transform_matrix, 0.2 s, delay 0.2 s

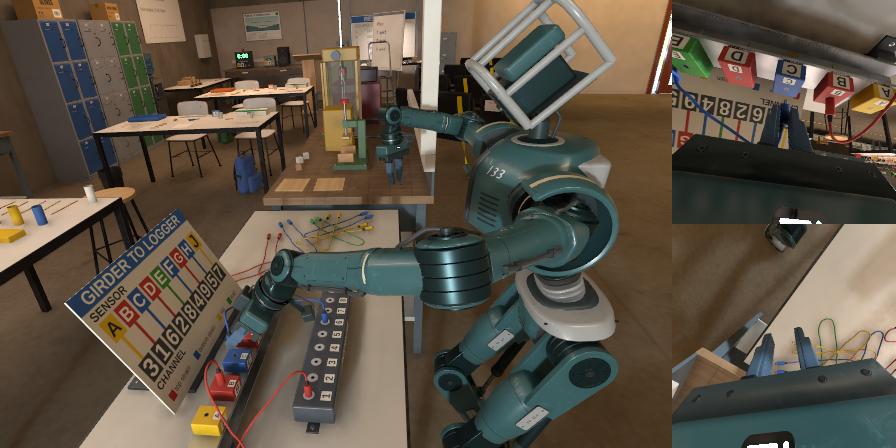R 319 -410 219, -9 6 -99, 65 76 -1, 29. L 638 299 147, 64 0 -77, 1 100 0, 13. Base. Camera 334 893 672, 13 -90 -42, -99 -12 -6
right matrix: -0.758 0.647 -0.087 0.319 0.644 0.763 0.062 -0.410 0.106 -0.009 -0.994 0.219; gripper: 0.029
left matrix: -0.765 0.005 0.644 0.638 0.004 1.000 -0.004 0.299 -0.644 -0.001 -0.765 0.147; gripper: 0.013
base: 0.000 0.000 0.000

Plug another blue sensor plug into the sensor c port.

left matrix: -0.765 0.005 0.644 0.638 0.003 1.000 -0.004 0.298 -0.644 -0.001 -0.765 0.133; gripper: 0.000
